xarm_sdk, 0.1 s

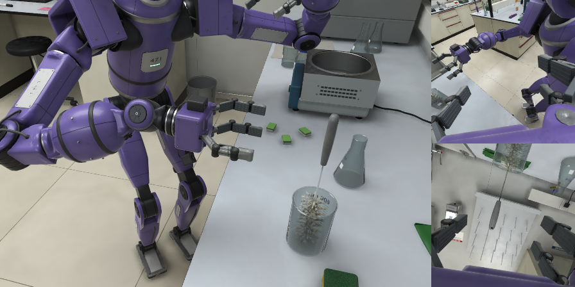R 658 -13 1100, 71 70 -5, -71 71 -7, 128. L 326 215 1249, -3 -87 -49, -99 -2 10, 128. Camera 1119 -385 1501, -70 41 -58, 51 86 0
right.set_servo_cartesian([658.2, -12.7, 1099.6, -126.3, 84.8, -81.4])
right.set_gripper_position(850)
left.set_servo_cartesian([326.3, 214.6, 1249.1, 168.6, -60.2, -78.9])
left.set_gripper_position(850)

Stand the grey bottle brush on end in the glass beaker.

right.set_servo_cartesian([655.8, -13.0, 1098.8, -127.1, 84.6, -81.9])
left.set_servo_cartesian([326.7, 214.6, 1249.0, 168.6, -60.1, -78.9])
